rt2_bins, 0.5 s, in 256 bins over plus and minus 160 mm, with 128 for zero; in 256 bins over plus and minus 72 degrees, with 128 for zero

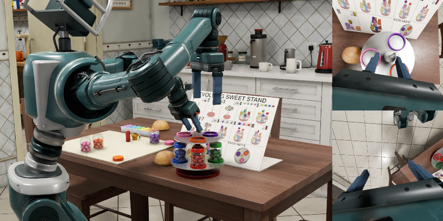R 339 -362 370, -1 0 -100, 0 100 0, 110. L 510 93 176, 51 19 -84, 36 -93 1, 46. Base. Camera -233 -1522 575, 36 92 -18, 93 -37 -2

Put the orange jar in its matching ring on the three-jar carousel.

0 128 128 128 128 128 128 0 80 197 129 125 136 132 106 128 128 128
